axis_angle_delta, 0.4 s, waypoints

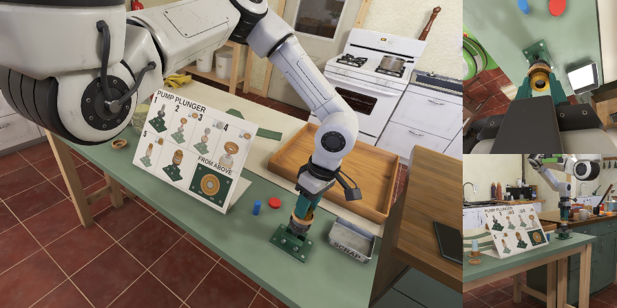R 652 -307 151, 0 0 -100, 92 -39 0, 37. Base. Camera 159 -294 609, 75 33 -58, 47 -88 11

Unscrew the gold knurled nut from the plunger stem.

position: 0.0 0.0 -0.1; rotation: 0.00 0.00 1.00 6.0; gripper: 5.2
base: 0.0 0.0 0.0
